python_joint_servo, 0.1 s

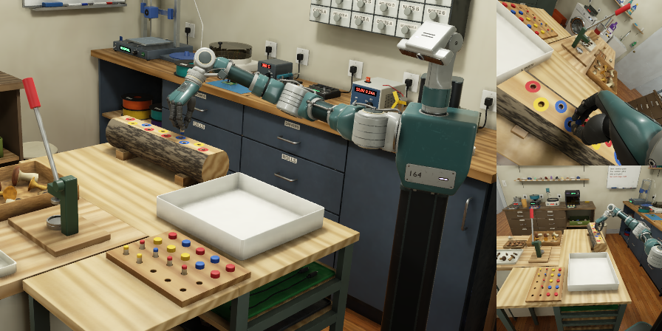R joints 93 126 -66 55 101 -87 -49, 35 -773 160, -1 1 -100, 94 -35 -1, 4, tips 15 39 124, 24 57 124, 6 58 125, -10 43 56, -22 42 51. Torso joints 614. Base. Camera 1940 121 800, -89 -31 -34, -35 93 6
arm.servo_j([1.617, 2.204, -1.148, 0.965, 1.770, -1.523, -0.861])
arm.gripper.move(0.004)
arm.move_thumb(0.015, 0.039, 0.124)
arm.move_index(0.024, 0.057, 0.124)
arm.move_middle(0.006, 0.058, 0.125)
arm.move_ring(-0.010, 0.043, 0.056)
arm.move_little(-0.022, 0.042, 0.051)
torso.move(0.614)
base.move(0.000, 0.000, 0.000)

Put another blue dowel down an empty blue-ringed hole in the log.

arm.servo_j([1.618, 2.201, -1.150, 0.966, 1.768, -1.520, -0.858])
arm.gripper.move(0.000)
arm.move_thumb(0.015, 0.045, 0.122)
arm.move_index(0.023, 0.055, 0.124)
arm.move_middle(0.006, 0.053, 0.123)
arm.move_ring(-0.010, 0.043, 0.055)
arm.move_little(-0.021, 0.041, 0.052)
